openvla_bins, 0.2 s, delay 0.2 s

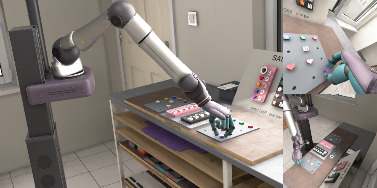R 307 148 1464, 10 95 29, 93 1 -37, 21, tips 15 29 125, 23 65 125, 7 65 125, -10 40 66, -21 39 59. Base. Camera 639, -10 -95 -29

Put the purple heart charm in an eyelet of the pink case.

128 128 128 128 128 128 55 128 128 128 128 128 128 128 128 128 128 128 128 128 128 128 128 128 128
